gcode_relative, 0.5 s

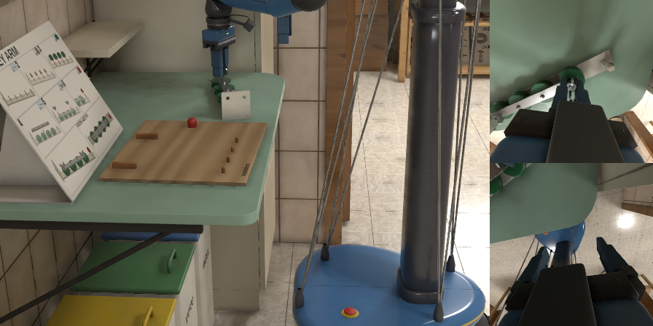R 271 -177 130, 0 0 -100, -4 -100 0, 94. L 446 -88 50, 0 0 -100, -40 -92 0, 18. Base. Camera 176 1997 597, 9 -93 -36, -100 -9 -2

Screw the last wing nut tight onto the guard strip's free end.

T2 G91 G1 X0.0 Y0.1 Z-0.3 A0.0 B0.0 C-64.7 S9.9
